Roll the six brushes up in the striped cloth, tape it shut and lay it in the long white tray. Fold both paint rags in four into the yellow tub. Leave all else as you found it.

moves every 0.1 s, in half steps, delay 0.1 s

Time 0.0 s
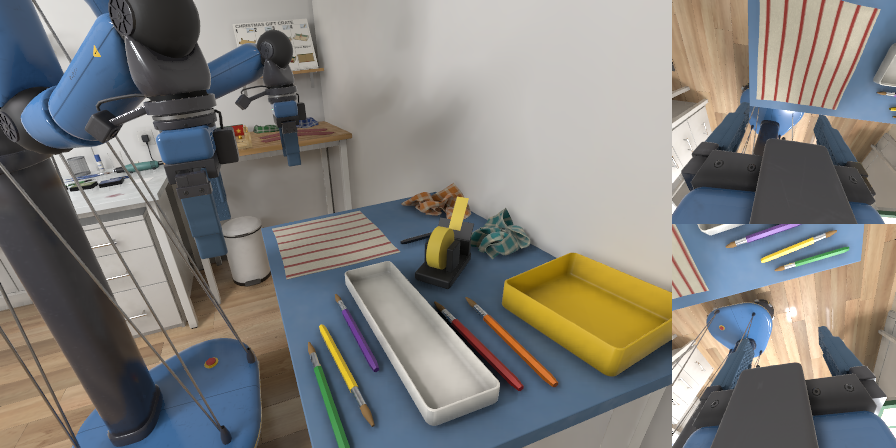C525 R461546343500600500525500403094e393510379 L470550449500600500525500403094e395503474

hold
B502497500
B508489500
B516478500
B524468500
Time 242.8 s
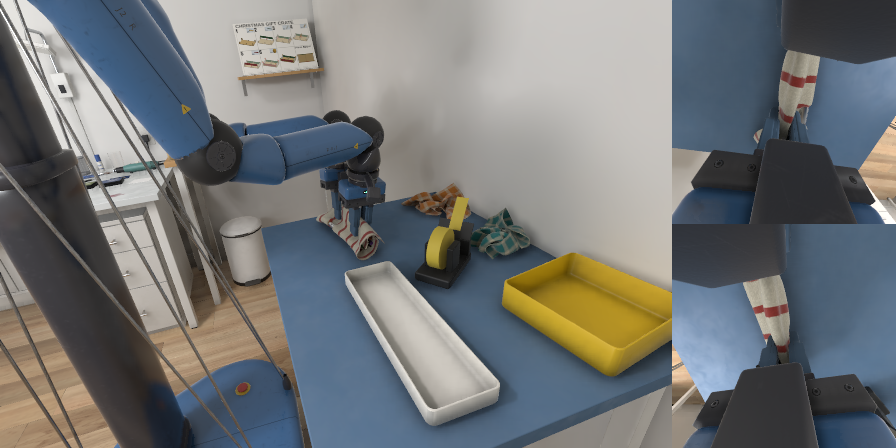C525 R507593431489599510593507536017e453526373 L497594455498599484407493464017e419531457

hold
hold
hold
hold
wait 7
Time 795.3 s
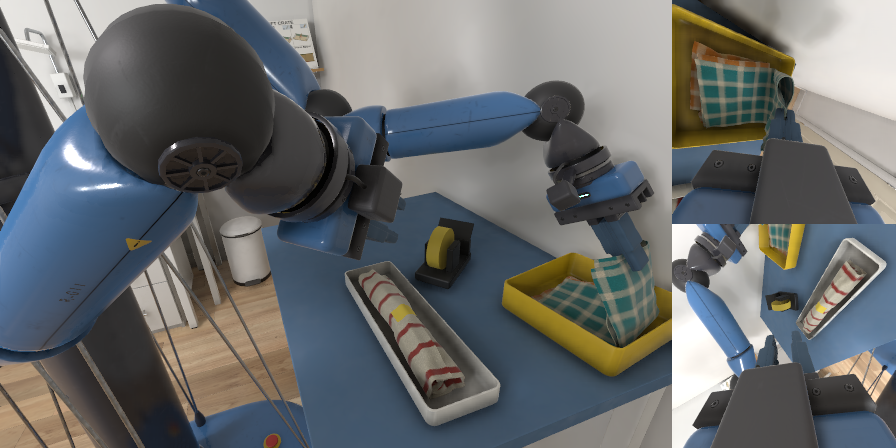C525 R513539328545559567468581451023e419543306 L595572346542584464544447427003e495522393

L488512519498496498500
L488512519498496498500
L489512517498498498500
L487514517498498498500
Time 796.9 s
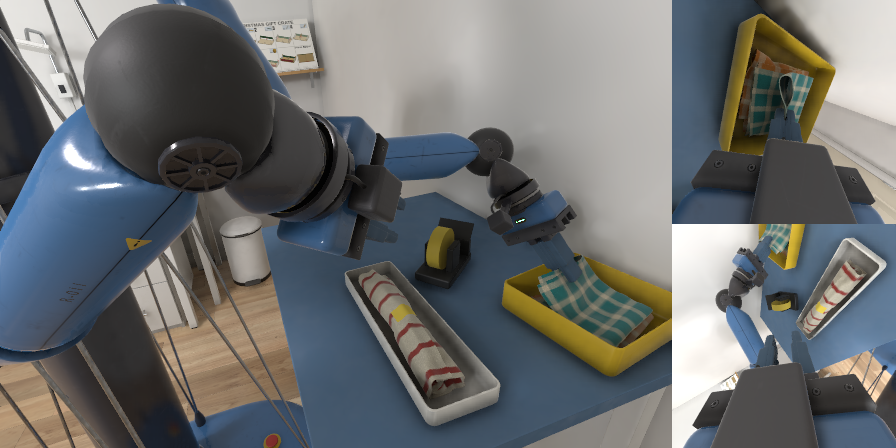C525 R512539328545559567468581451023e419543306 L586585360547579460545440434003e481533402

L495514507498500498500
L495512505
L497510505
L497510505
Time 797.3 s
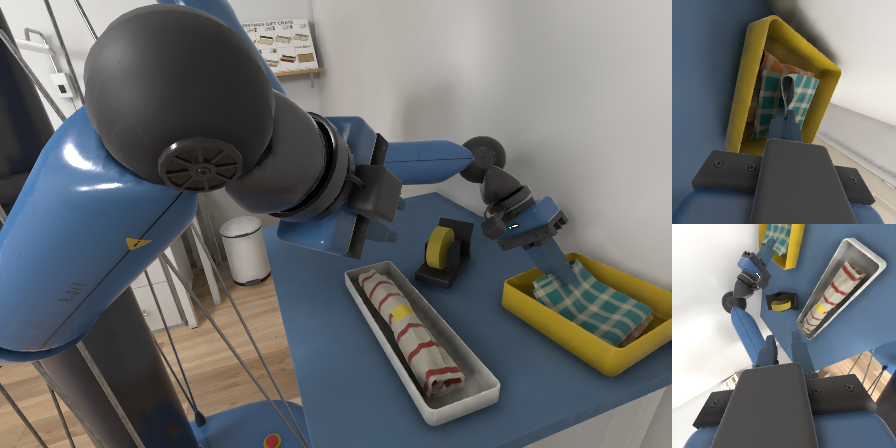C525 R513539328545559567468581451023e419543306 L585588362548578459544439435003e479534403

L498506502
hold
hold
L500498500500498500515
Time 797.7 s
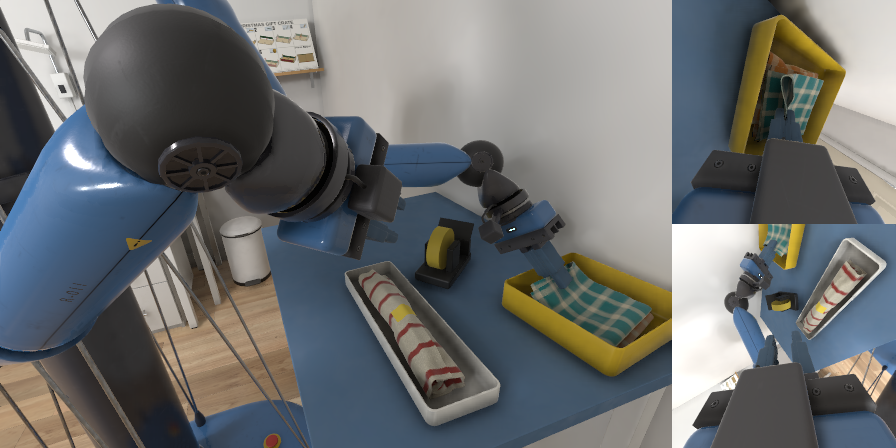C525 R513539328545559567468581451023e419543306 L584590362548578459544439435003e479534403

hold
hold
hold
L500500500500502500490
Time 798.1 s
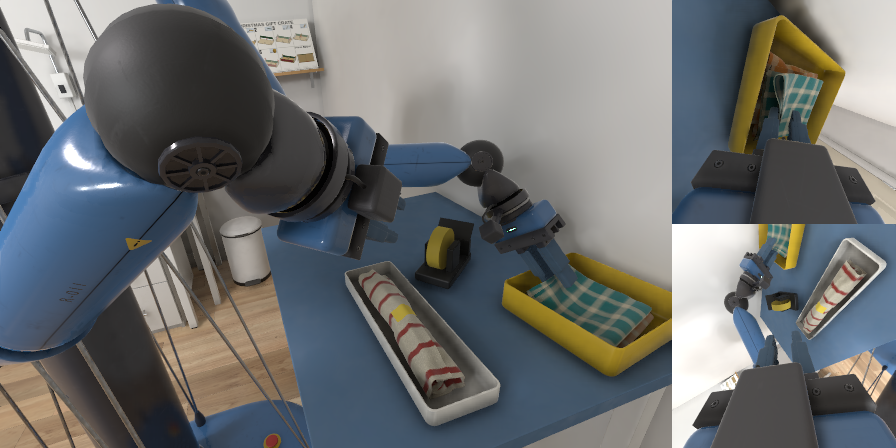C525 R512539328545559567468581451023e419543306 L584590362548578460545439435018e479534403

L498498500
L496494503500500500492
L493490506
L491488506500500500509
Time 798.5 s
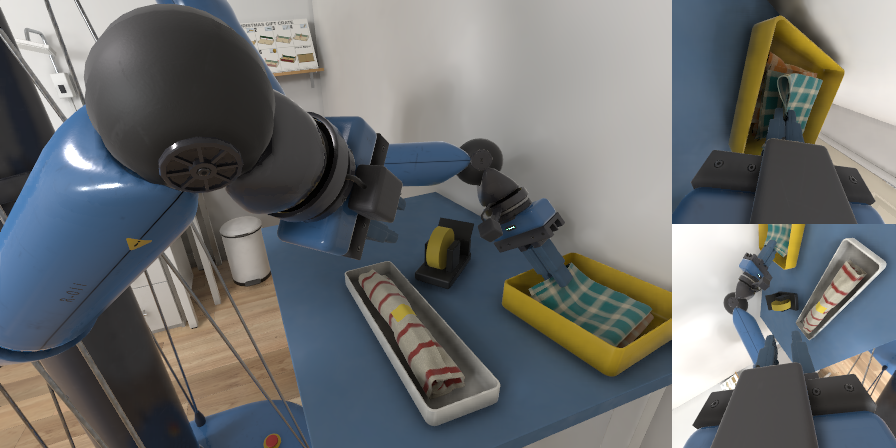C525 R513539328545559567468581451023e419543306 L584589362548578459544439435006e479534403

L491486506
L489484508500500500504
L490482510
L490480510500500500503
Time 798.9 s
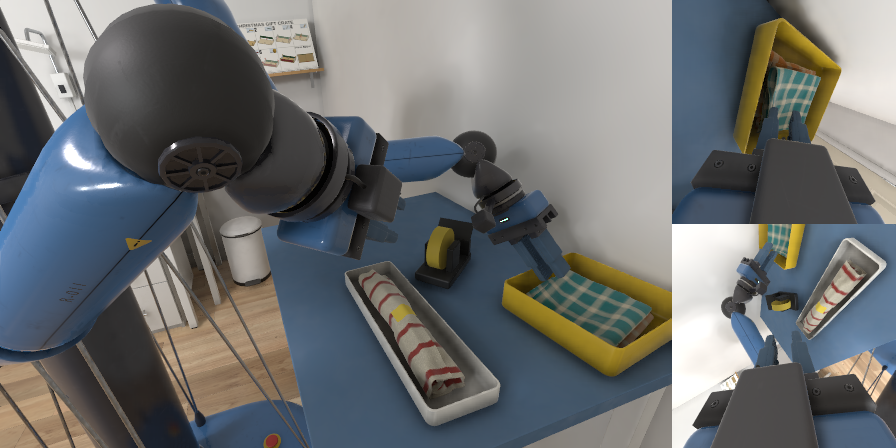C525 R513539328545559567468581451023e419543306 L582585364548578459544439435018e476535404

L488478511
L488478511500500500503
L486474513
L485472515
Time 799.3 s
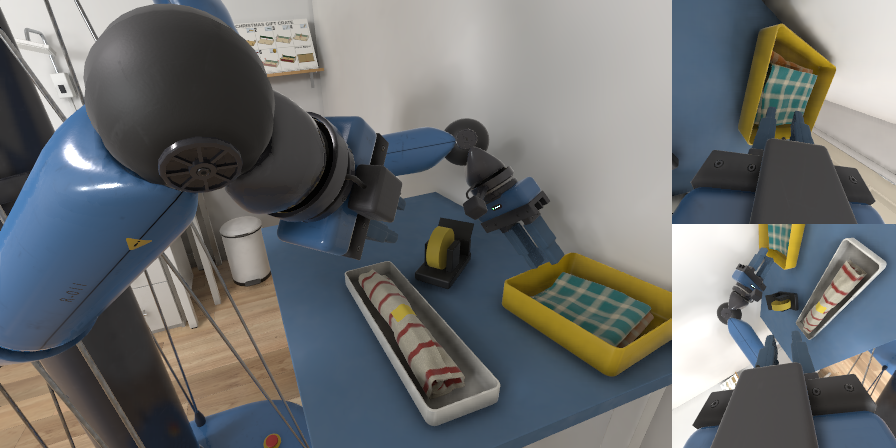C525 R513539328545559567468581451023e419543306 L579581367548578459544439435024e473537405

L486468519
L484464520498500500505
L482464520
L480462522
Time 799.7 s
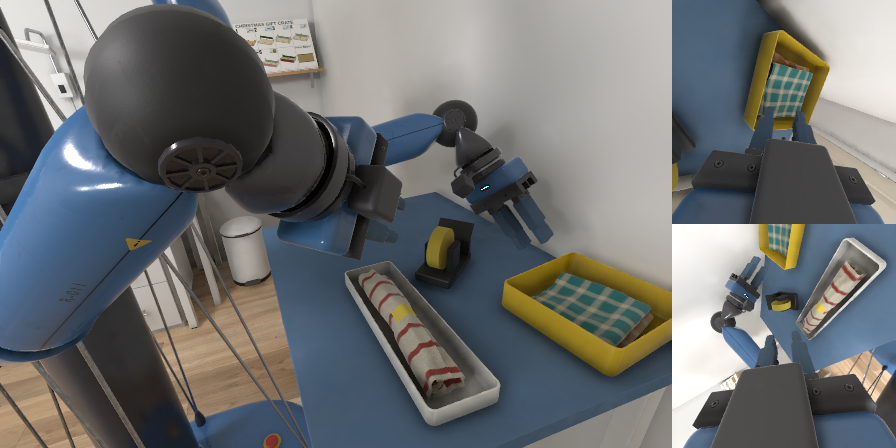C525 R513539328545559567468581451023e419543306 L575573371548578459544438435029e470538407

L480462522
L478462523502500500504
L476462521
L474460524500500500500
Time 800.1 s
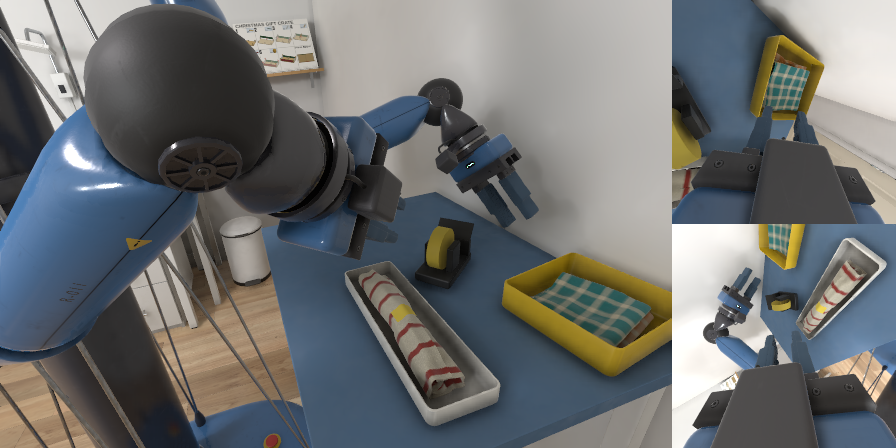C525 R513539328545559567468581451023e419543306 L571565376548578459544439435033e466539408

L474460524
L472460524500500500503
L470458524
L466458525
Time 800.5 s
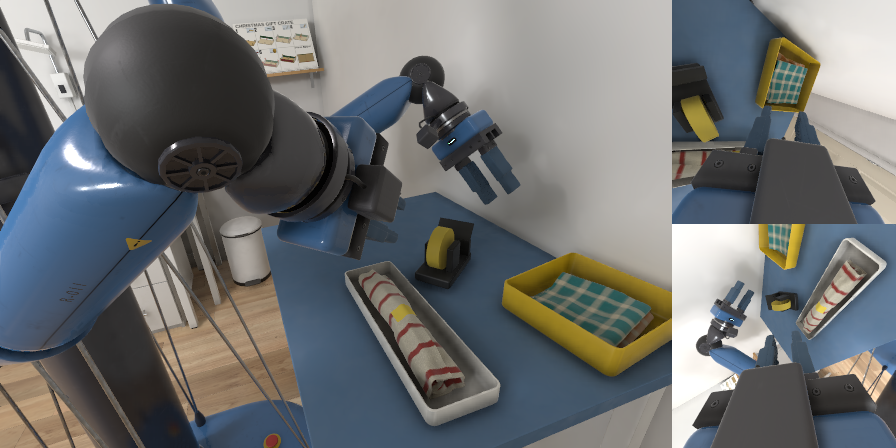C525 R513539328545559567468581451023e419543306 L564556381548578459544438435036e463540410

L464456526
L465456528500500500504
L463456528
L463454528
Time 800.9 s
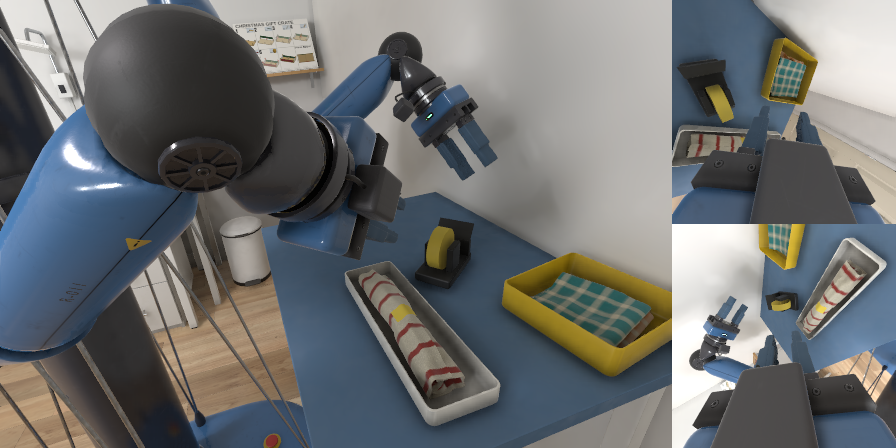C525 R512539328545559567468581451023e419543306 L556546387548578459544438435040e460541411

L473466520
L487486509
hold
hold
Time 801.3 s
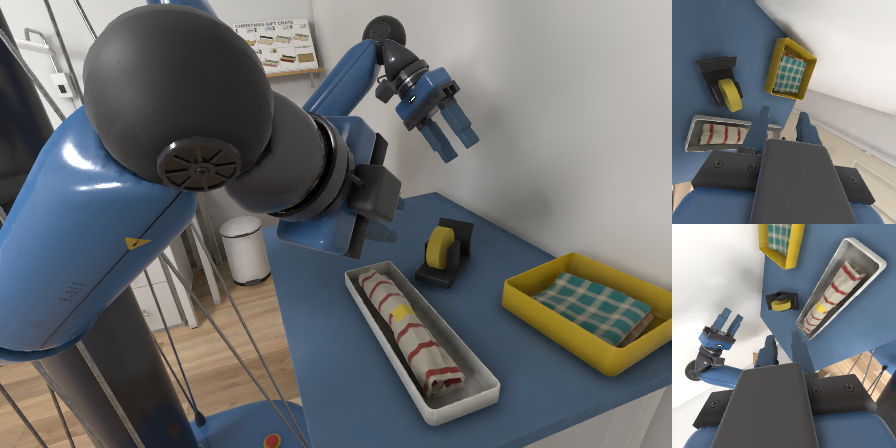C525 R512539328545559567468581451023e419543306 L551540391548578459544438435040e459541412

hold
hold
hold
hold
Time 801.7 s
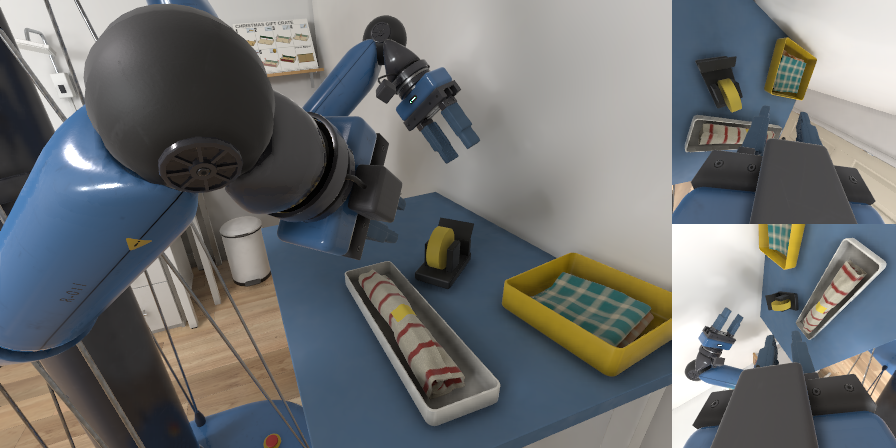C525 R513539328545559567468581451023e419543306 L552540391548578459544438435040e459541412

hold
hold
hold
hold
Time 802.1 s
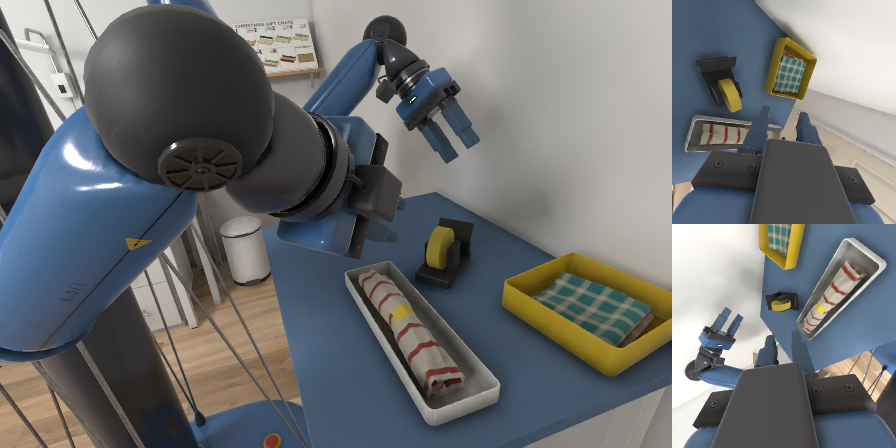C525 R513539328545559567468581451023e419543306 L552540391548578459544438435040e459541412

done
